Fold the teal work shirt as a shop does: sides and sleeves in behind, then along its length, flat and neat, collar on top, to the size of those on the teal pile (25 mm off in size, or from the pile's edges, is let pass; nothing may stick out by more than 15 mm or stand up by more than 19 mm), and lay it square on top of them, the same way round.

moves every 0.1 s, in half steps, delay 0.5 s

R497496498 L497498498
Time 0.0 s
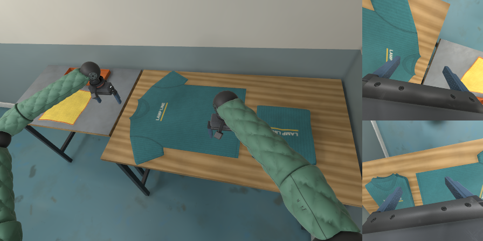C553 R521704372500600500402500519110e558624252 L375711444500600500402500519110e273672371

hold
R499496497
R502496497
R506494495502500501500
R507492493502498501500
R511492491503498502500e499500504
R514492490e498498503
R517490490503498502500
R520490489503496502500e502504497
R522490489505496503500e503502492
R523488487505496503500e504502491
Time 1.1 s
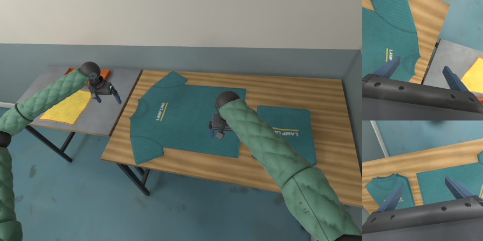C553 R522704371499600500402499518110e559625250 L375711444500600500402500519110e273672371

R526490484505496503500e506506487
R527488482506496502500e507508486
R530490481507496505500e510512482
R531490483508496506500e509512480
R532490481508494506500e509512480
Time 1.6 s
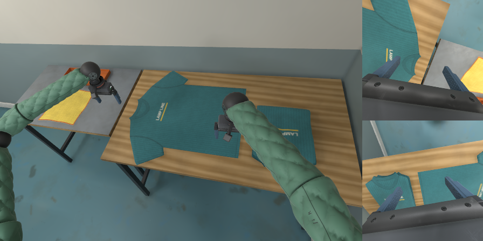C553 R527703369497600504401496516110e560625245 L375711444500600500402500519110e273672371

R532490478509494504500e510516478
R532492478508492506500e511518476
R532494478508492506500e510520478
R533496479510492507500e511522476
R532498478511492505500e514524473
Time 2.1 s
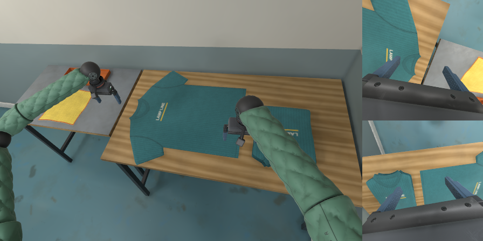C553 R535701365492599509401491512110e564628236 L375711444500600500402500519110e273672371

R532498478513490506500e514528473
R532500478513490506500e514530473
R529502479513490506500e514534476
R528504480514488507500e514536476 L498496499
R527506482514488507500e513536477
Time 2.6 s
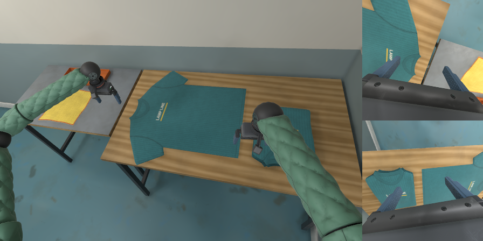C553 R544700360486598516401485504110e567635225 L375711444500600500402500519110e273672371

R524510482515486506500e515542479
R520510485515486506500e515546481
R515512489517486507500e514546483
R513514492517486507500e515552489
R509516494520484506500e514552490
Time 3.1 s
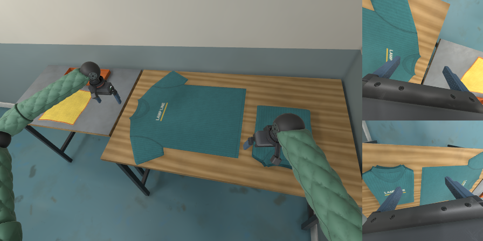C553 R552701355478594526402479493110e571645214 L375711444500600500402500519110e273672371

R507518497520484506500e514556493
R501518498521482505500e514558500
R496518502519482504500
R492520509522482503500
R487518513522482503500e517582514
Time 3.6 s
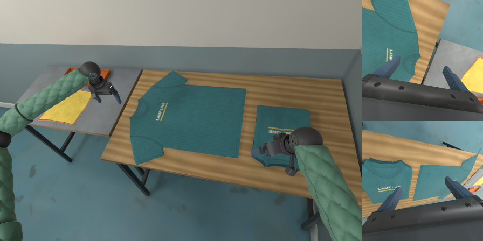C553 R558705353468588536406475477110e575658205 L376711444500600500402500519110e273672371

R482520516524480504500e518594520
R477518523524478504500e518596527
R472516527523480501500e516594533
R468514529523480501500e515592539
R467510534523480501500
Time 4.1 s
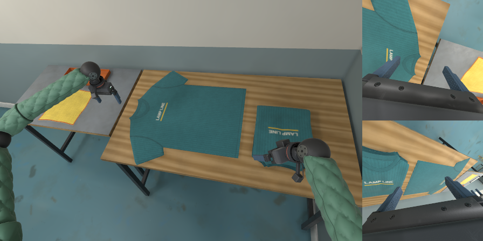C553 R559711354458579546412477459110e578671202 L376711444500600500402500519110e273672371

R470512537522482500500
R471512539520484499500e509584554
R476512542517484497500e507580558
R481510545515486496500e504574565
R486510549511488495500e501566576
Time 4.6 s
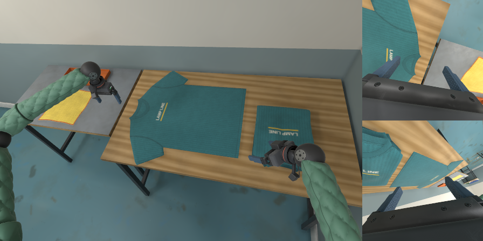C553 R553716361447567552422485440110e581687205 L376711444500600500402500519110e273672371

R490514551507490493500e499562577
R494514554504492491500e497554583
R496514555501494491500e494548583
R498510559500496490500e492540589
R497508561498496489500e490536590
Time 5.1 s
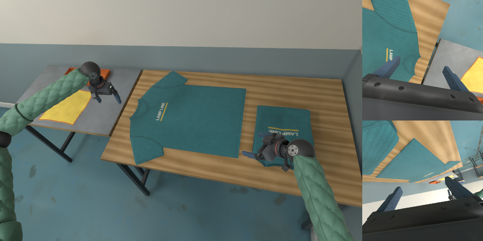C553 R547720372440559554431497427110e582703216 L376711444500600500402500519110e273672371

R494506559498496489500e487530593
R491504559496494488500e486522592
R490498561497496486500e484514591
R487494561497496486500e482506594
R484492559496496485500e480502590
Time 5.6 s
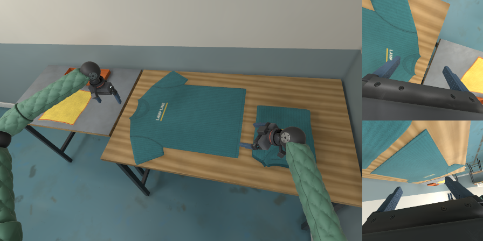C553 R546724386440562551437504422110e581714233 L375711444500600500402500519110e273672371

R482488558496496485500e477498594
R482484555497496483500e476494592
R482480555497496483500e475488587
R480476554497496483500e473482586
R481474550497498483500e473478583
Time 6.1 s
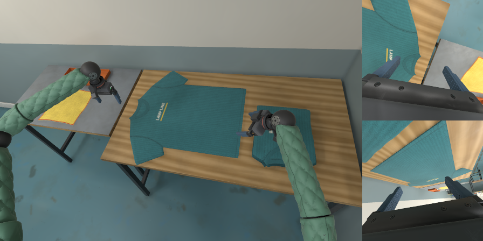C553 R545725402445569547441508419110e579717253 L376711444500600500402500519110e273672371

R479472549497498483500e470478583
R480472544497498483500e470476576
R482470541495496482500e468472575
R484472538495496482500e468470572
R486476531494496481500e468472565
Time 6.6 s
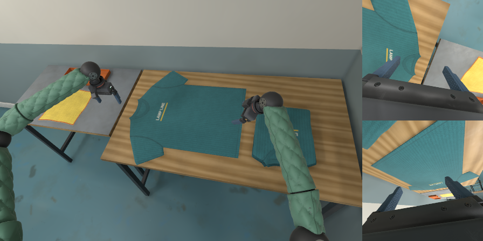C553 R540722418453578542446513417110e574713272 L375711444500600500402500519110e273672371

R487478530494496481500e467470562
R491482523492496480500e468468558 Le516504508
R495488518491494482500e469468556
R498492513489492480500e468468551
R502496508488492482500e469472549
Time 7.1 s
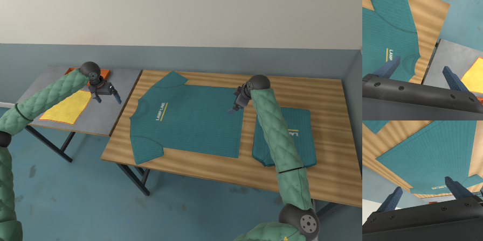C553 R536716429464586537451517414110e568706288 L375711444500600500402500519110e273672371

R503500502485492483500
R507504497485492483500e472474541
R511508495485490483500
R516506491486490485500e476476532
R512508489485492487500e475480534
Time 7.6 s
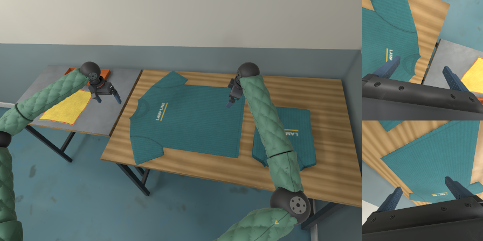C553 R535713436477593529459517411110e562697298 L375711444500600500402500519110e273672371

R515502489486494488500e476482532
R512502489488494489500e476486535
R512502489490494490500e479490527
R508500491490494493500e478490529
R506500492492496494500e479494527
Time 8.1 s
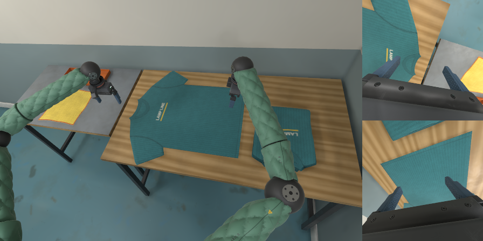C553 R537716436490598515468511406110e558689304 L375711444500600500402500519110e273671371

R505496493493498495500
R503496495495498497500
hold
R499498497
hold
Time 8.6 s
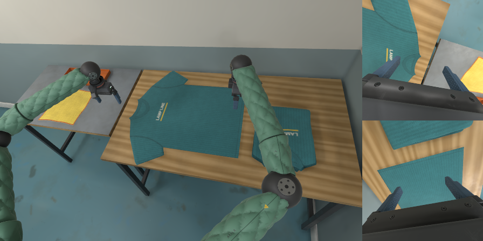C553 R541717433497600504474503403110e556685306 L376711444500600500402500519110e273671371

R498496496
hold
hold
hold
R497494498
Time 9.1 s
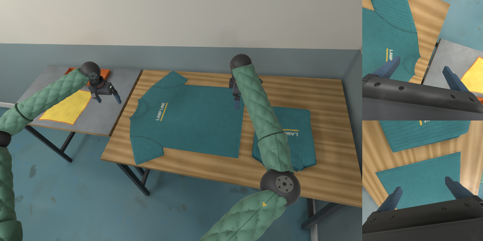C553 R543717433499600500476500403110e555683307 L375711444500600500402500519110e273671371

R495492497
hold
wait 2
R497496498 L495498497
R494496498 L493498495 B501500499
R489496498 L492498494
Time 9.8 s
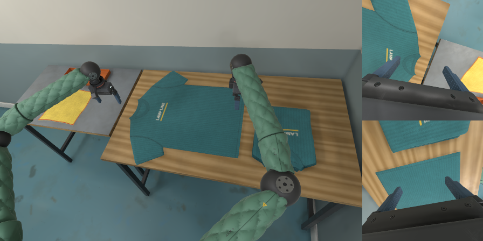C553 R542717433499600500476500403110e555683307 L375711444500600500402500519110e273671371

R489496498501498498500 L490496493 B503499498
R485496497 L484496492500498500500 B504499497
R485496497500498500500 L482496490 B505499496
R479498498 L481498489500498500500 B505498496
R475496498500498500500 L476498486 B506498496
R475496498 L475498483500498500500 B507498495
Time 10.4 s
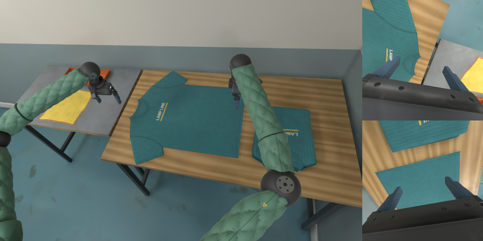C553 R542717432500600500476500403110e555683307 L375711444500600500402500519110e272671371

R471496497500498500500 L471496483 B508498494
R470496499500496500500 L469498481500496500500 B508497493
R468496497e485498519 L466498479 B509497493
R466494496500496500500 L463496477500496500500 B510497492
R462494496 L461494476 B512497491
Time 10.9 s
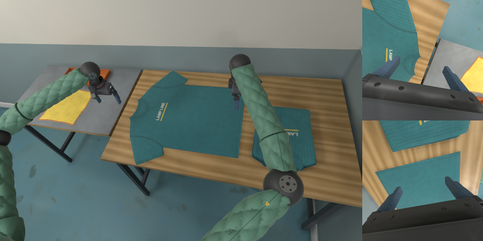C553 R542717433500600500476500403110e558684308 L375711444500600500402500519110e271672372

R458498498500496500500 L457498478500496500500 B512496491
R458498498500496500500 L458498476500496500500 B512496490
R456498497500496500500 L455498474500496500500e468506483 B513496490
R453494495500496500500 L454496468500496500500e467502480 B514496489
R452496496500496500500 L450496471498494499500 B514496489
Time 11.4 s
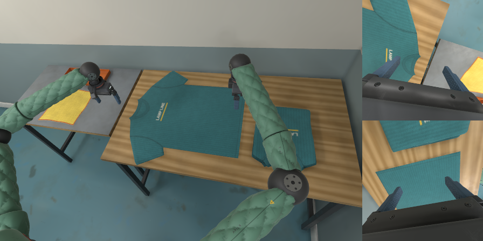C553 R542717433500600500476500403110e561683308 L375711444500600500402500519110e269673376

R451498498500496500500 L448498470 B515496488
R449496497500494500500 L448496470500496500500 B515496488
R449498497500494500500e484498523 L449498468500494500500 B516495488
R447498496499494502500 L446498466500494500500 B516495488
R447494496 L444496464500494500500 B517495487
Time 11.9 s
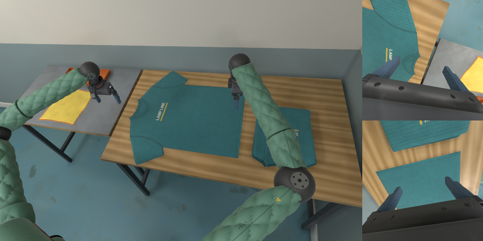C553 R541717433500600500476500403110e566683310 L375711444500600501402500519110e267673380

R445500496500494500500 L443498466 B517495487
R445498496 L444498464500496500500 B517495487
R443498495500494500500 L443496463500494500500 B517495487
R446496494499494502500 L443496463499494502500e461504469 B517495486
R446496494502494501500 L441496462499494502500 B518494486
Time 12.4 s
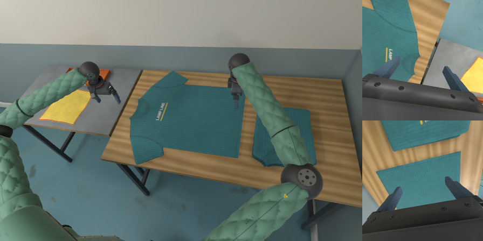C553 R541717433500600500476500403110e572683312 L374711445500600500402500518110e265676384

R445498496502494501500 L443496463500494500500 B518494486
R443498495500494500500e483500525 L441496462500494500500 B518495486
R442498497499494502500 L443496463500494500500 B517495486
R445496496500496500500 L442498465 B517495487
R446496494500496500500 L443496463500496500500 B517495487
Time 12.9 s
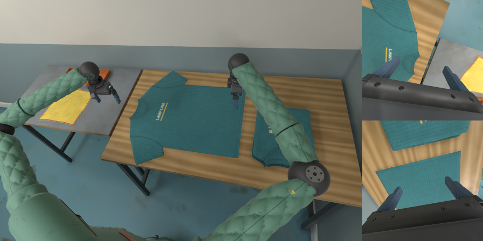C553 R541717434500600500476500403110e578683314 L374711445500600500402500519110e263678388

R444496493500494500500 L444496462499494502500 B518495486
R446500494499494502500 L445496463499494502500e464508464 B517495486
R449500497500494500500 L446496466500494500500 B517495487
R447496496500494500500 L446496466500494500500 B517495488
R446496494 L444498464500494500500 B517495487
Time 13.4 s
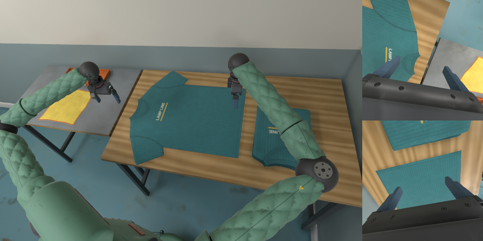C553 R541717434500600500476500403110e585683316 L374711445500600501402500519110e263682391

R447498496502496501500 L448496467 B516495487
R453498495502496501500e485500526 L449496468500496500500 B515495488
R453496495500494500500e484500528 L452496467499494502500 B515495489
R455496496e483500529 L452496467 B515496489
R455498496499496502500e484502528 L454498468500496500500 B514496489
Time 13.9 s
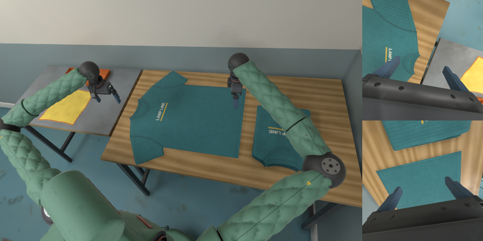C553 R541717434501600500477500403110e591683320 L374711445500600500402500518110e263686392

R459500496499496502500 L456498472500496500500 B513496489
R459496496500494500500 L459496472500496500500 B513496490
R462496496 L463494472500496500500 B512496491
R463498497502496501500 L464496475500496500500 B512496491
R467498495 L464496478 B511497491
